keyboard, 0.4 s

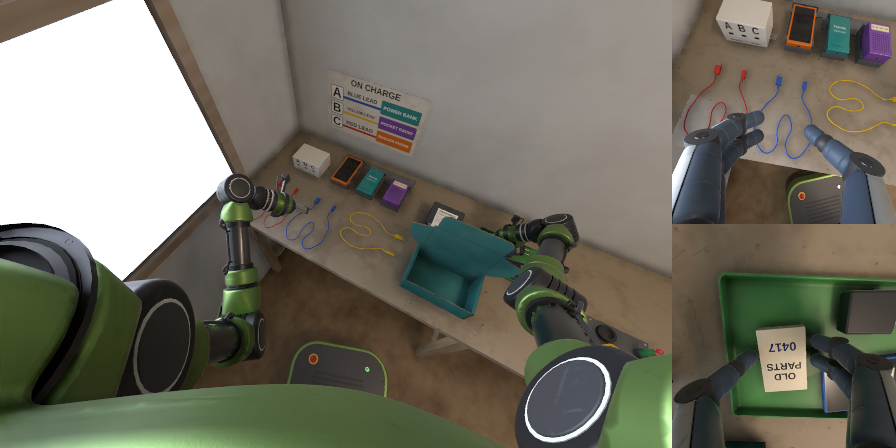R 591 853 409, 5 99 9, 92 -1 -38, 58, tips 0 -38 145, 12 37 147, -12 36 146. L -133 676 482, 24 82 52, 91 0 -41, 43, tips 0 31 145, 12 -30 147, -12 -30 147. Base. Camera 874, 0 86 52, 100 0 0

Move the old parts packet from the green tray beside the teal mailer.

R> f1 x20 thumb 0 5 0 index 0 -5 0 middle 0 -4 0
